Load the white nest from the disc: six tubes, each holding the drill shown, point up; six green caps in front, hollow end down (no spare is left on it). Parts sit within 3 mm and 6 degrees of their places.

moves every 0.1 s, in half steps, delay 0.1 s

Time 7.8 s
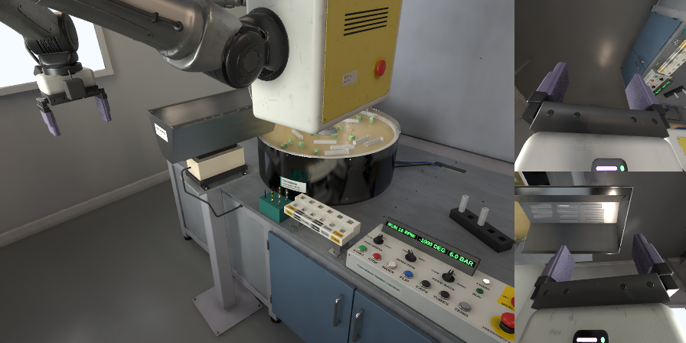C528 R436548543501600499435500424086e517505561 L403558418500600500572500569094e425482345

R607586475495456491460
R609588472495456491460
R609590472495456491464
R611590474495456491500e565538532
R611590474497456490500
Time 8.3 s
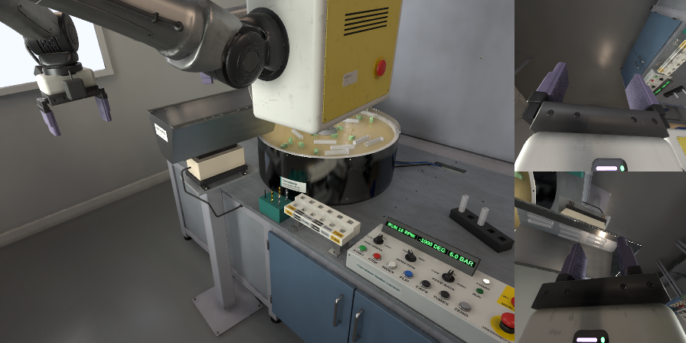C528 R463571537509600497468500405041e535516572 L402558418500600500572500569094e425482345

R609588474497458490500
R609588474497458490500
R609588474499458490500
R607588475501456489500
R607590475501456489500
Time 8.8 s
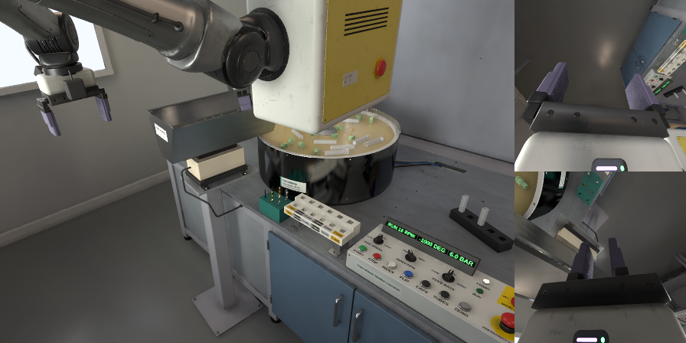C528 R492594530517598501506500400028e548528576 L403558418500600500572500569094e425482345

R605590475501456489500
R606590477502456491500e531544500
R603590476502456491500
R600588479504456491500
R586580480504458493500
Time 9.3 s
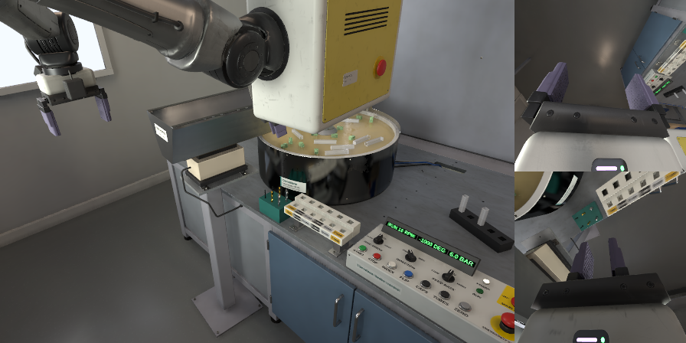C528 R519617524523597511545500411028e556540576 L403558418500600500572500569094e425482345

R569566485505464495500
R543548490503474495500
R522530496501486498500
R508516498501494498500
R502506499
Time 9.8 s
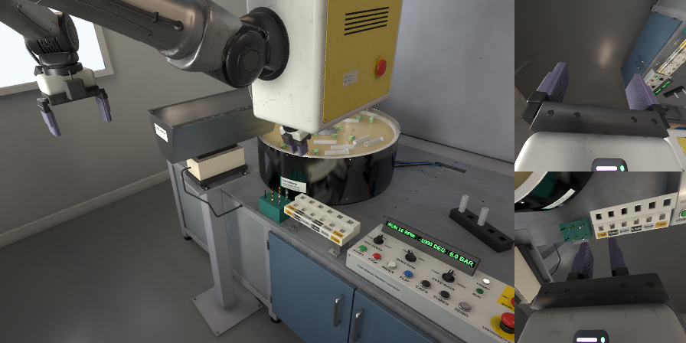C528 R532631522523595520565500424028e557548574 L402558418500600500572500569094e425482345

R500502500500500500500
hold
hold
hold
hold
R503492518497512505500
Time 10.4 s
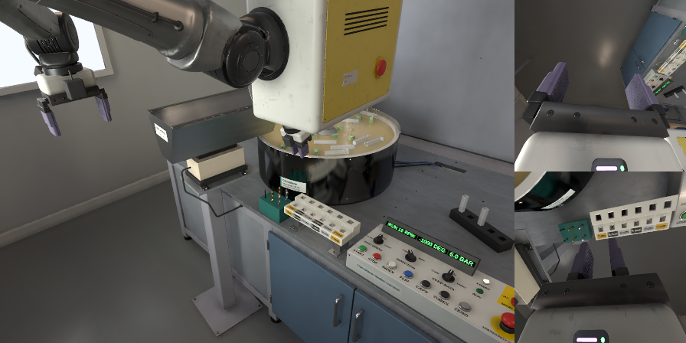C528 R532631522523595520565500424028e557548574 L402558418500600500572500569094e425482345

R505486542494526510500
R513490577490548517500
R516502602488566524500
R518510619489574528500
R518514624493576529500
